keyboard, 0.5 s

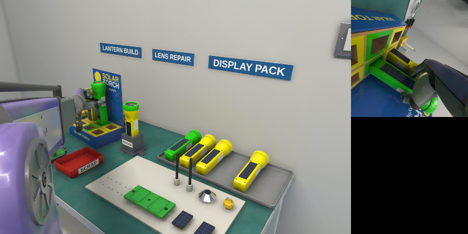R -318 335 1008, 64 12 76, -77 3 64, 35, tips 15 22 122, 23 72 123, 6 72 123, -8 29 65, -17 31 56. Base. Camera 490, 1 37 93, 100 -2 0

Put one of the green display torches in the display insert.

> d1 f35 x15
